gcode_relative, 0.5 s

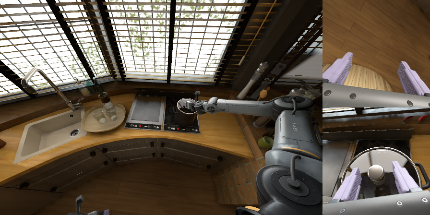R 511 -635 1140, 66 -45 -61, -56 -83 0, 65. L 404 230 982, 3 -7 -100, -44 -90 5, 94. Base. Head -43 49. Camera 217 -53 1777, 48 -45 -75, -68 -73 0

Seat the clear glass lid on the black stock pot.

T1 G91 G1 X-51.4 Y35.4 Z65.0
